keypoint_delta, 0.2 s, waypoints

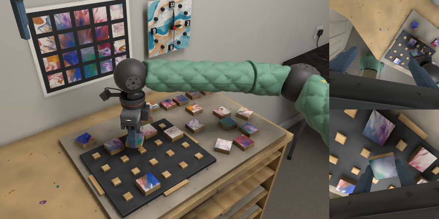R -85 529 627, 0 100 0, 11 0 99, 47. L -314 180 487, 0 100 0, 58 0 81, 110. Camera 611, 0 56 83, 100 -1 0

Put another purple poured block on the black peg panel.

R529502475524499507475500492 L500500500500500500500500500
